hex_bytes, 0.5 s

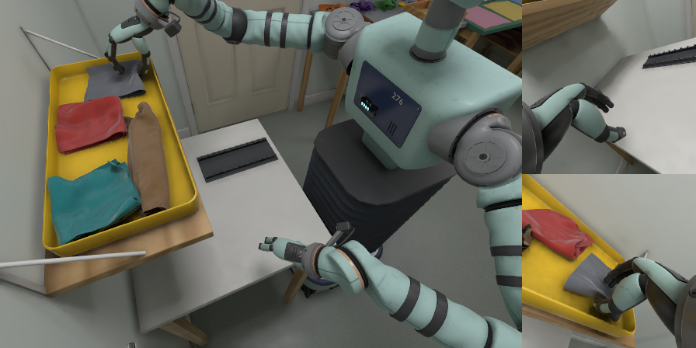R -278 339 535, -16 98 -7, -97 -17 -17, 33, tips 13 17 104, 18 62 105, 4 63 105. L 61 598 227, -10 94 33, 97 17 -18, 40, tips 13 -13 104, 18 -65 105, 3 -66 105. Base. Camera 709, 2 80 59, 100 -3 0

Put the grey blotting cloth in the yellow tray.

8178486DF85F7FE7688DE8008008008008008008008008008008008008008008007FB800800800800800800800800800800800800
